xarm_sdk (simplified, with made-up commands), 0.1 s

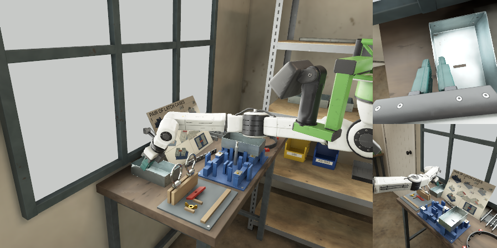R 1046 274 65, 51 13 -85, 24 -97 0, 16. Base. Camera 185 841 630, 69 -64 -34, -67 -74 2
arm.set_servo_cartesian([1045.9, 273.8, 65.0, -179.9, -32.1, 14.0])
arm.set_gripper_position(146)
base.move(0.0, 0.0, 0.0)

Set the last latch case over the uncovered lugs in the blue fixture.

arm.set_servo_cartesian([1046.1, 273.8, 48.4, -179.9, -32.0, 14.0])
base.move(0.0, -0.1, 0.0)
